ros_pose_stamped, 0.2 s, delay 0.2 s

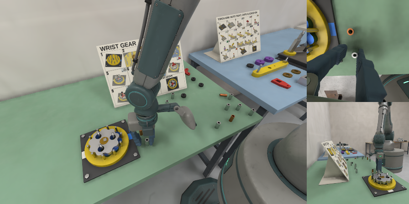R 409 211 29, 0 0 -100, -57 -82 0, 30. Camera 175 368 499, 57 -45 -69, -65 -76 -4
pose: {position: {x: 0.4086, y: 0.2107, z: 0.0286}, orientation: {x: 0.955, y: -0.297, z: 0.000, w: 0.001}}
gripper: {position: 0.0303}

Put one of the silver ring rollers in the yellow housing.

pose: {position: {x: 0.4086, y: 0.2111, z: 0.0283}, orientation: {x: 0.955, y: -0.297, z: 0.000, w: 0.001}}
gripper: {position: 0.0081}
